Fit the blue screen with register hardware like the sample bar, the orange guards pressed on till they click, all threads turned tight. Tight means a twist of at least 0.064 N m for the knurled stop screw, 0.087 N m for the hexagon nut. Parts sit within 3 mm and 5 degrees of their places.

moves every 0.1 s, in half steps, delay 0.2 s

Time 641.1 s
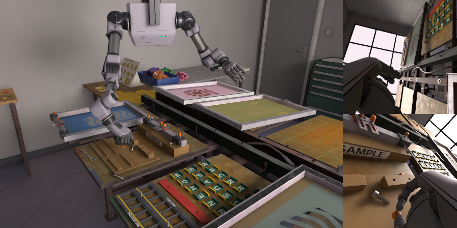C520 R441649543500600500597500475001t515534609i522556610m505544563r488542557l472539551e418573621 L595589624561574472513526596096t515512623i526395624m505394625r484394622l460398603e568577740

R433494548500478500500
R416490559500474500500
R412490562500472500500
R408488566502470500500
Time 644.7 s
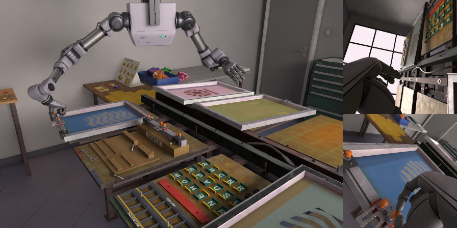C520 R334643619502600499559500581001t515534609i522556610m505545562r488543556l472540551e347559664 L595589624561574472513526596096t515512623i526395624m505394625r484394622l460398603e568577740

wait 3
R500502500
hold
R500502500
hold
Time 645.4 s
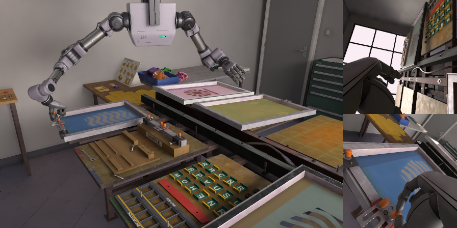C520 R334644619502600499559500581001t515534609i522556610m505545562r488543556l472540551e348559663 L595589624561574472513526596096t515512623i526395624m505394625r484394622l460398603e568577740

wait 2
R500502498
R500504498
R500506500
R500508502
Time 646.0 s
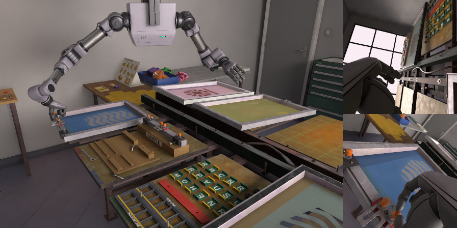C520 R334644619502600499559500581001t515534609i522556610m505545562r488543556l472540551e348560663 L595589624561574472513526596096t515512623i526395624m505394625r484394622l460398603e568577740

R500510500
hold
hold
hold
